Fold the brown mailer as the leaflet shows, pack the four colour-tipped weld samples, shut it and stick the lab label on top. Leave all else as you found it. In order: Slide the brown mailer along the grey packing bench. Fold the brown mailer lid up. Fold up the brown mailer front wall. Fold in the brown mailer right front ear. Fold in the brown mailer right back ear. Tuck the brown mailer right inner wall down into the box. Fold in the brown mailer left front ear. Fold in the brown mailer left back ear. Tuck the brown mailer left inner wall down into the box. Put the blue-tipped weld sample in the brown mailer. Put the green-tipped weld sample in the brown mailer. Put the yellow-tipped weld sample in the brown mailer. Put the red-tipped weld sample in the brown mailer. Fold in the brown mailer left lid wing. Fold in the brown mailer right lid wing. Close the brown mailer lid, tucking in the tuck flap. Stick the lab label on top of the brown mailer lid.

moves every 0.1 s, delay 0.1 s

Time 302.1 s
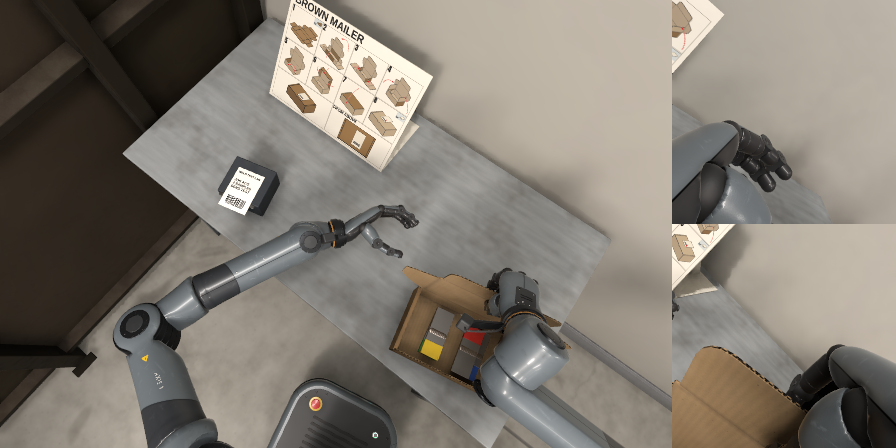C572 R576691276501600501545498589005t517533623i524556625m506553625r487552621e621663182 L541712309588517456455501411062t517493624i527414624m506413624r484414621e415690261

R500503499t500504500i500495500 L514500484
R500504500t499502501 L505500481
R500504500t501513496i499493497m500495498r500496499 L497500479
Rt503528487i499486492m500491495 L494500477
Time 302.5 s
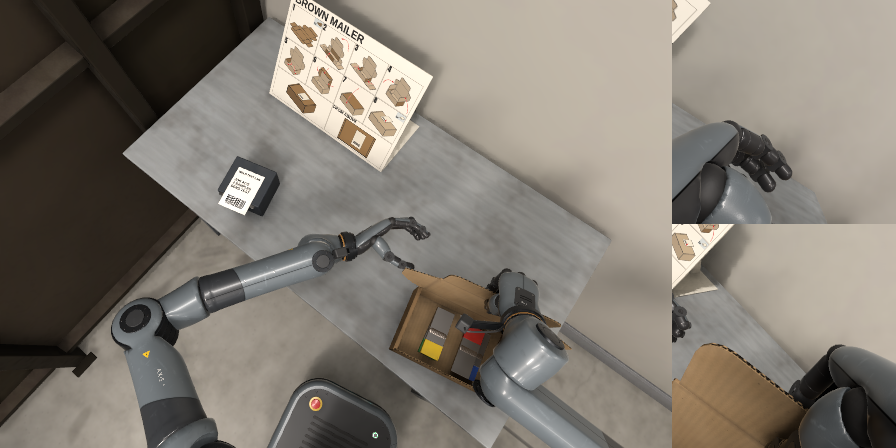C572 R577692276501600501545498589000t517535624i524551625m506551625r487551621e621663182 L544712301588517456455501411062t517492624i527414624m506413624r484414621e413686261

Rt506538479i498481489m500489494r500495498 L497500476
Rt506536480m500489494r500495498 L503499476
Rt506537480i498480490m500488494 L509497478t500504500
L515495480t500505500
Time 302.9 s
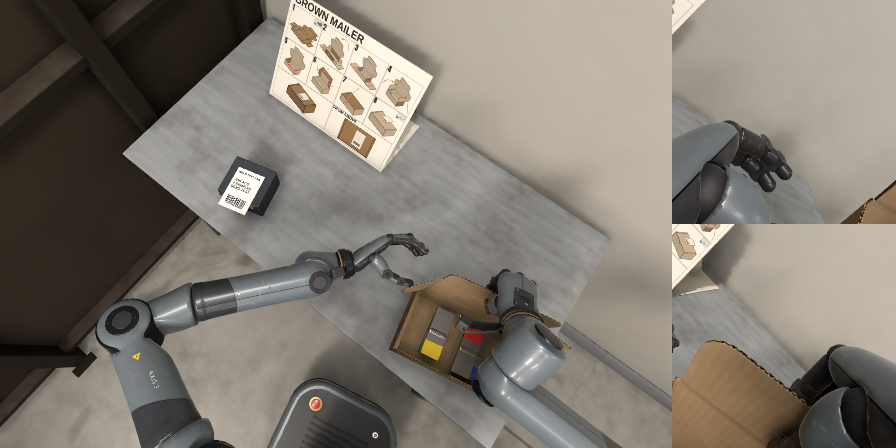C572 R577692276501600501545498589000t516537623i524550624m506551624r487551621e621663182 L544712292588517456455501411060t516490624i527414624m506413624r484414621e411681262

Rr500494497 L518494482
Rt507536480 L520493484t501504500
L520493487t502503500
L513496493
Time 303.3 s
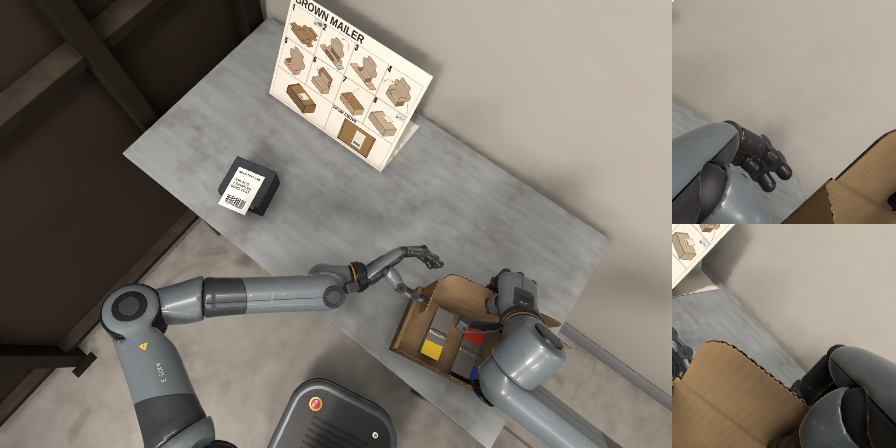C572 R577692276501600501545498589000t516537623i524550624m506550624r487550621e621663182 L552710285588517456455501411065t516495624i527414624m506413624r484414621e417673268

hold
Lt502499500
hold
hold
R500499499t504522491i499489495m500493496r500497499 L505500499499500497500t500495500i499506500m500505500r500505500
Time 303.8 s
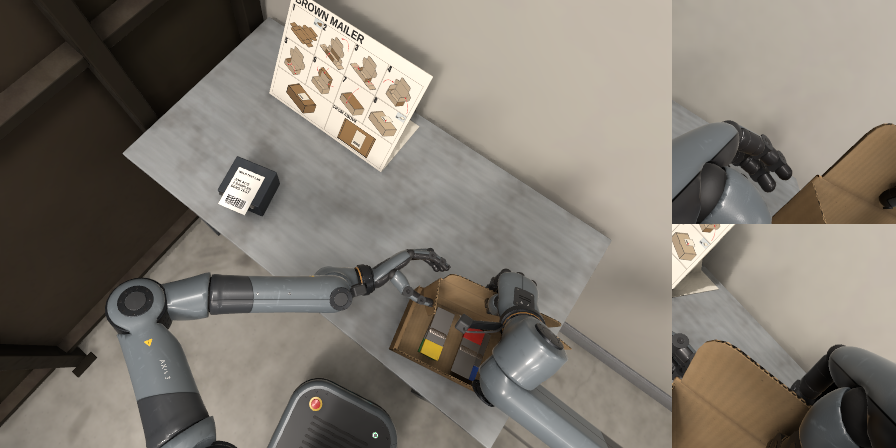C572 R577692276501600501545498590000t516537623i524550624m506550624r487550621e621663182 L553709285588517456455501411065t517495623i527414624m506413624r484414621e418672268

R500497499t500502500i500499500m500499500r500499500 L508501499497500494500t500494500e502531494
R500496499t500499500i500501500m500501500r500501500 L508501499497500495500i499506500m500505500r500505500e503526495
R500494499t500499500i500501500m500501500r500502500 L507500498t500494500i499505500m500505500r500505500
R500490499t500499499i500502499m500502499r500502499 L507499497t500498500i500505500m500505500r500505500
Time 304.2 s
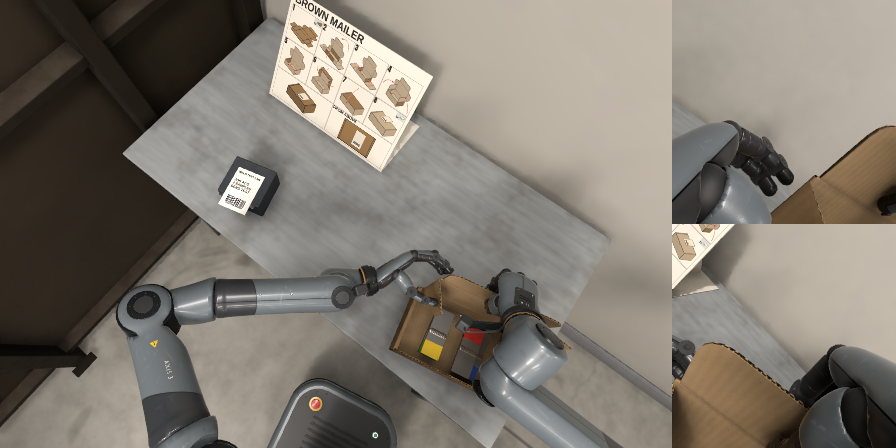C572 R576691275501600501545498589001t516535623i524552625m506552625r487552621e621663182 L556709284589510455455501411056t516493623i526422624m506420625r484420621e419681267

R500486499t500498499i500502499m500502499r500502499 L507499496t500499500i500505500m500505500r500505500
R500479500t500493500i501511500m500511500r499508500 L506498496i500505500m500505500r500505500
R500473500t500488501i501515501m500514500r499514500 L506498497i500504500m500505500r500505500
R501469500t500485501i502518501m500514500r498518501 L505499497i500504500m500505500r500505500
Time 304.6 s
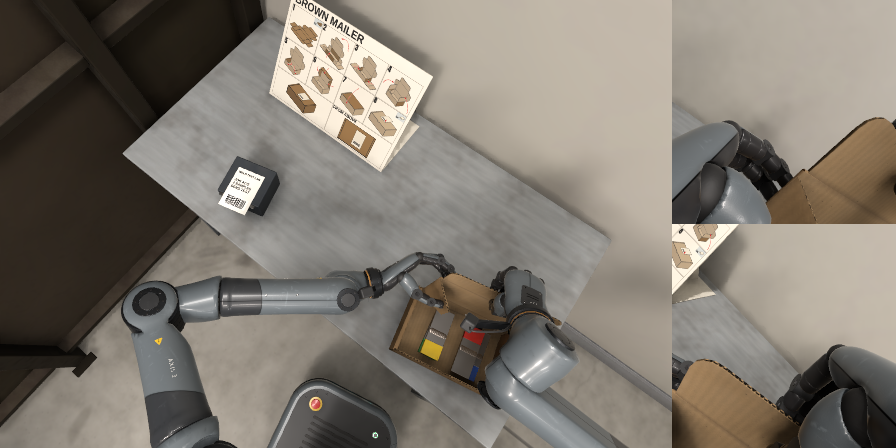C572 R576683275501600501545498589018t516528623i525562624m506562625r486561621e621659183 L559709283589510455455501411049t516492623i526428624m506426625r485426621e422679269

R502467500501500501500t500483500i502517500m500516500r498518500 L505500497i500504500m500505500r500505500
R508467501504499507500t500482500i502517500m500517500r498519500 L505500497i500504500m500505500r500505500
R517470503508499513500t500488500i501513500m500515500 L505500498i500504500m500505500r500505500
R523478504509499515500t500495500r499508500e509501473 L506500497i500504500m500505500r500505500
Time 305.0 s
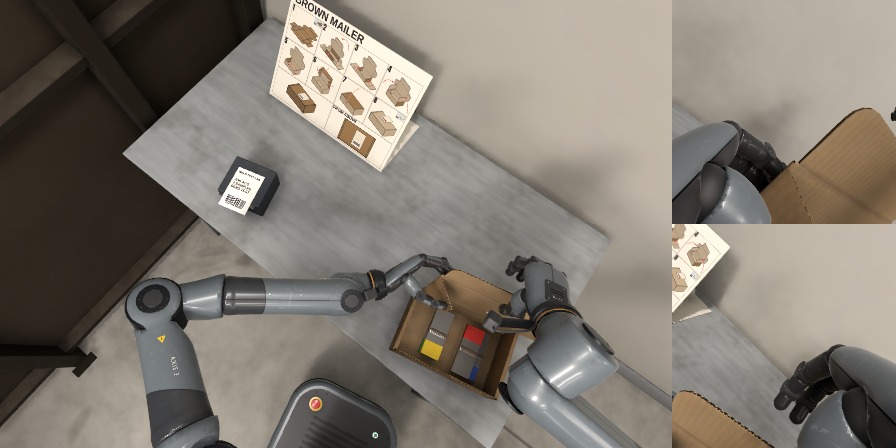C572 R579669276491599508544497590059t516508624i527584625m506582625r484583621e622656180 L560709282589510455455501411043t516492623i525433624m506433625r486433621e423679270

R526486505510499516500e508503471 L506500497i500504500m500505500r500505500
R529495506510500516500 L504500498i500504500m500505500r500505500
R530503506509499516500 L503500499i500504500m500505500r500505500
R531511505509499517500 L504500499i500504500m500505500r500505500
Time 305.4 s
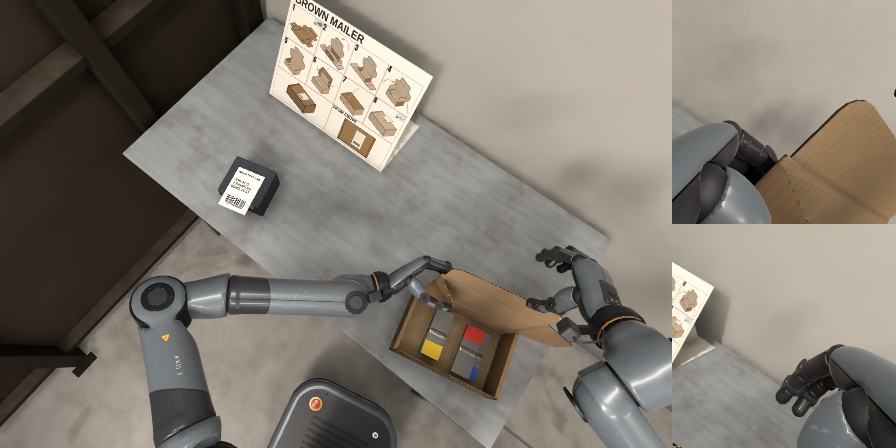C572 R591665279468593521544495590062t516507624i527586625m506586625r484586621e625659167 L562709281589510455455501411039t516493623i525437625m506438625r486439621e425678270

R534518505509499517500 L504500498i500505500m500499500r500505500
R536524503509500516500 L503500498i500505500r500506500
R535528502509500516500 Li500505500r500501500
R534532501509499517500 Lt501486500i500503499m500504499r500502499
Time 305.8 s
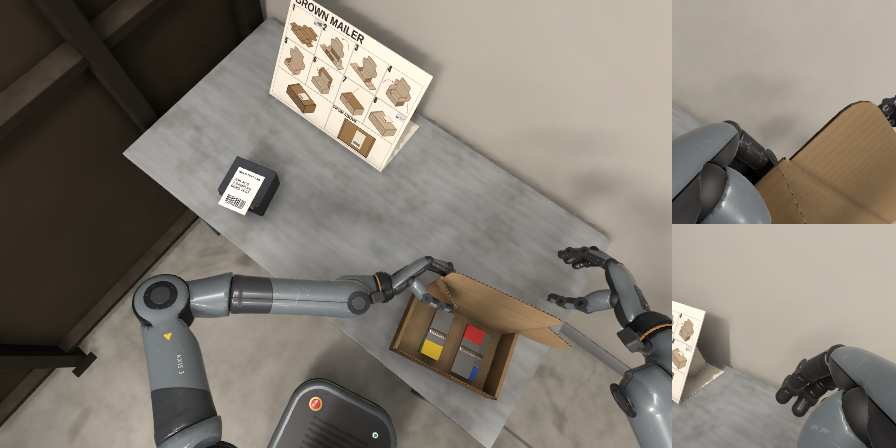C572 R605675281447578532544493589062t516507624i527586625m506586625r484586621e625667156 L563709281589511455455501411037t516493623i524442625m506438625r487443622e426678271

R534535499508499517500 Lt502470496i499510495m500509497r500505498
R534537496508499517500 Lt504457490i499518491m500512495r501506497
R532538493508499517500 Lt504465489i498520490m500510496r501508497
R529538490507500517500 Lt503473489i498519491m500509497r501507497
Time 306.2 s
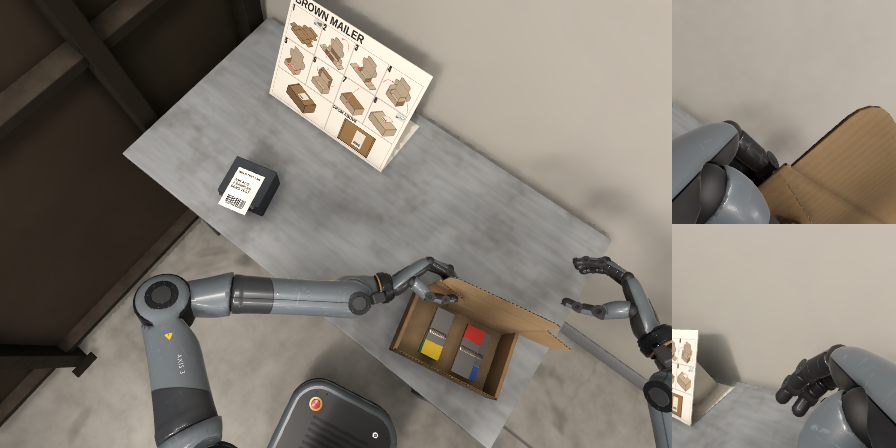C572 R619690279429558540544492589062t516507624i527586625m506586625r484586621e623679151 L563709280589511455455501411005t517469621i524448622m506447622r487447620e426678271

R527537487507499517500 Lt503473489i498522490m500510497
R524535483507499517500 Lt503472489i498523490m500511497
R522534479507499517500 Lt504470487i498524489m500512496
R519530474507499517500 Lm500512495r500506498
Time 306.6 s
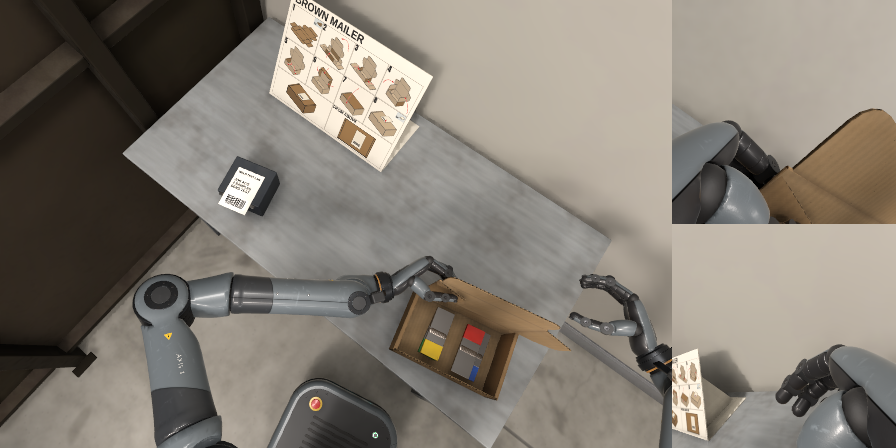C572 R630705272417533544545494589062t516507624i527586625m506586625r484586621e618695149 L563709281589510455455501411004t516471622i524452624m506450623r487449619e426678271

R515525472506499516500
R508515482503499510500
R503505494
hold
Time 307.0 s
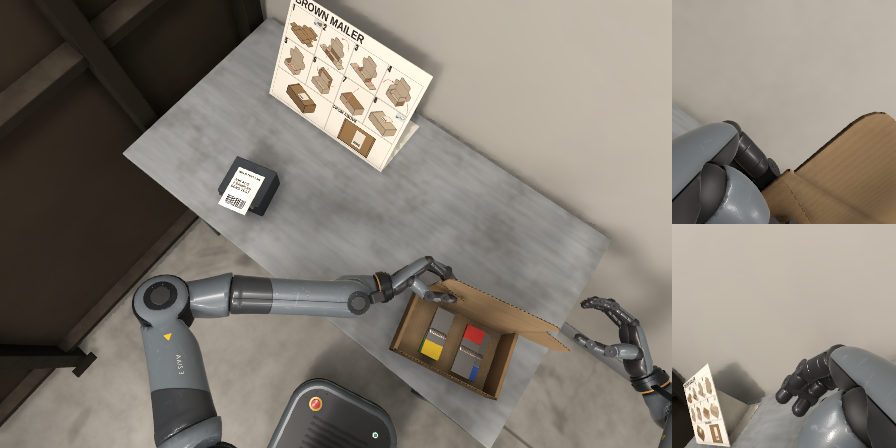C572 R633711264412517545545496589062t516507624i527586625m506586625r484586621e614703147 L563709281589510455455501411003t516472622i524452624m506451624r487450620e426679271

Lt504467486m500511493r500506498
hold
L501502499
R498500500501500500500 L501504499
R490500502 L501506499
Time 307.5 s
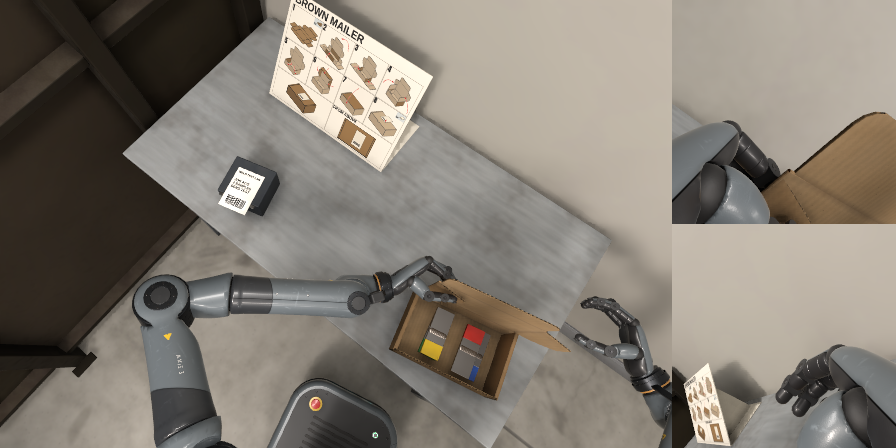C572 R633711264412517545545495589062t516507624i527586625m506586625r484586621e614703147 L563709281589510455455502411003t516472622i524453624m506451623r487451620e426679271

R481500503501500499500 L501508499
R477500503501500499500 Lm500512493
R479500500502500500500
R483502493e497500484
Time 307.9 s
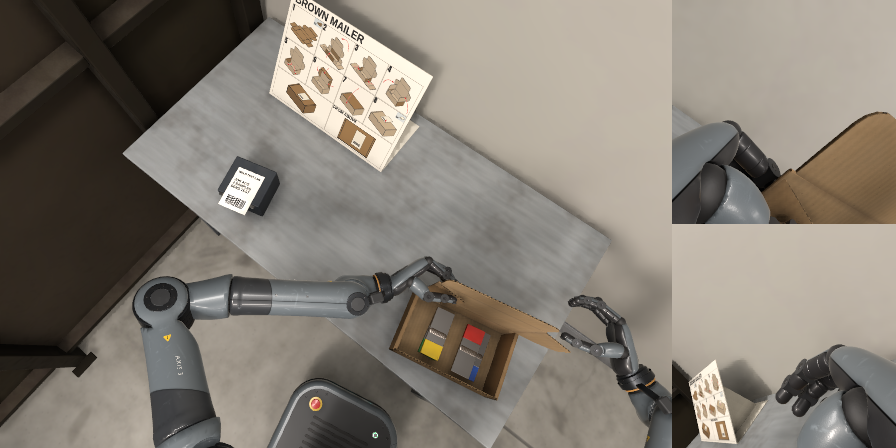C572 R624711265413517545545493589062t516507624i527586625m506586625r484586621e612705143 L563709281589510455455502411003t517472623i524453623m506451623r487451620e426680270

R487503485
R487502482
R485502484 Lt503467486m500513492
R481501489
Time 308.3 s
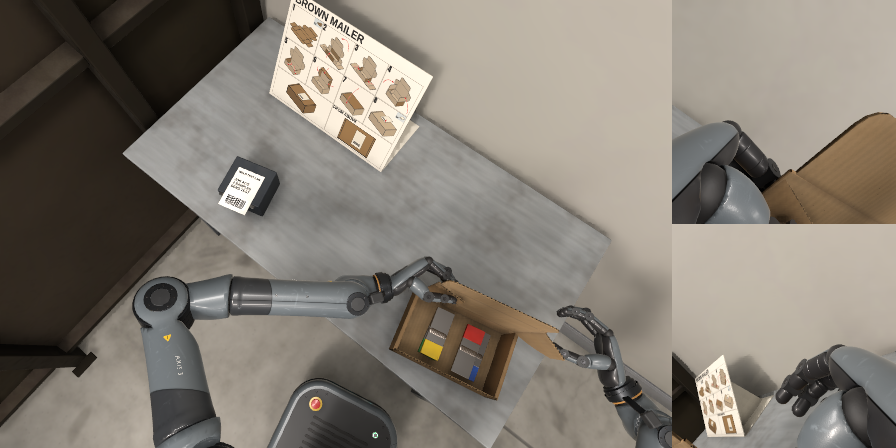C572 R618712258413517546545492589058t516511624i527586625m506586625r484586621e610704134 L563709280589510455455502411003t517472623i523453623m506452623r487451620e426680270

R478500493t501495500
R477497498t502494500 Lt503466486i498519490
R476495503t502493500
R477495507t502494500
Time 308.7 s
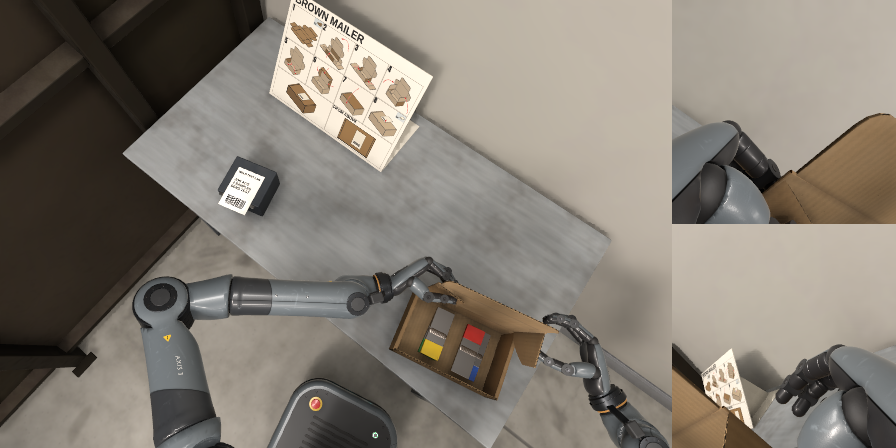C572 R608710256413517546545492589062t516508624i527586625m506586625r484586621e609703129 L563709281589510455455502411003t517473623i523453624m506452623r487451620e426680270

R479496508t501495500
R487497506t501498500 Lt502466486i498519489m500513491r500504498
hold
Rt501501500
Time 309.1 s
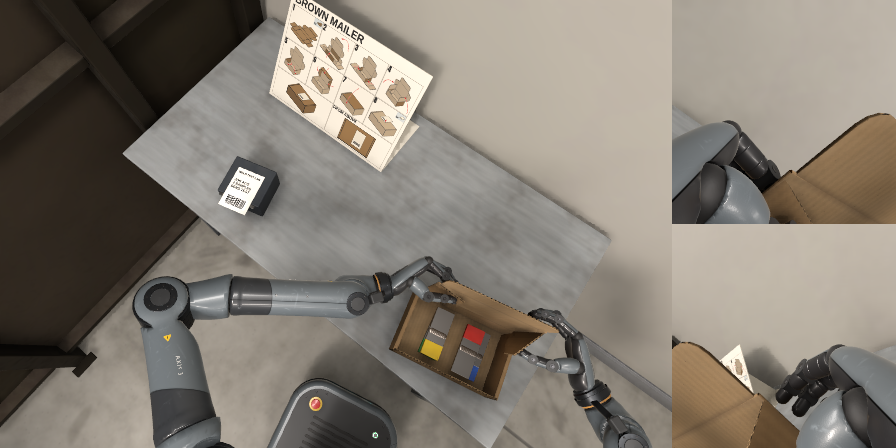C572 R602709258413517545545492589066t517504623i527586625m506586625r484586621e609702129 L563709281589510455455502411003t516473623i523453623m506452623r487451620e426680270

hold
R501501502500500501500t501503500i500497500m500497500r500497500 L501507500t501473491i499515492m500510493r500503499
R499502504501500504500t500506500i500495500m500495500r500495500 L501504500t500491498i500505498m500504498r500501500
R498502506502500506500m500495500 L501500499500499501500t500501500i500499500m500499500r500499500
R496501506502500505500t500507500i500495500m500495500r500495500 L498500496503500499500t500501500i500499500m500499500
